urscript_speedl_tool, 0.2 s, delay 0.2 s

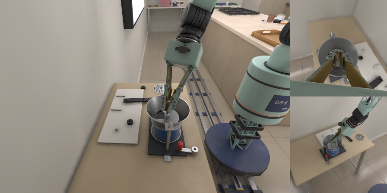R 81 375 431, -29 81 -51, -87 -1 49, 9. Camera 527, -1 60 80, 100 2 0

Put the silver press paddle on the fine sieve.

speedl(in_tool([-0.001, 0.000, 0.003, 0.00, 0.00, 0.00]), a=5)
rq_move(255)
